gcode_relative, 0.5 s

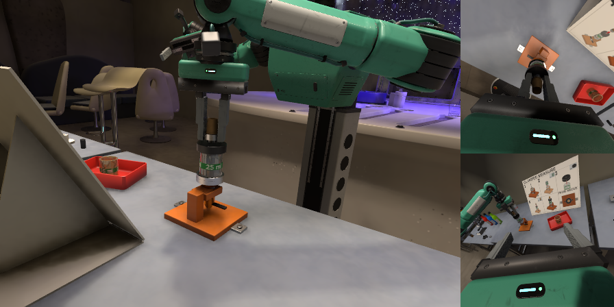R 538 -165 324, 69 63 -36, 57 -77 -28, 110. L 715 265 167, -1 -1 -100, 64 -77 0, 25. Camera 1006 666 275, -62 -74 -28, -78 63 6

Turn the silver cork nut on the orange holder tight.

T1 G91 G1 X0.2 Y-0.2 Z-0.1
T2 G91 G1 X-0.4 Y-0.8 Z0.0 A-0.2 B-0.6 C-57.1 S20.8
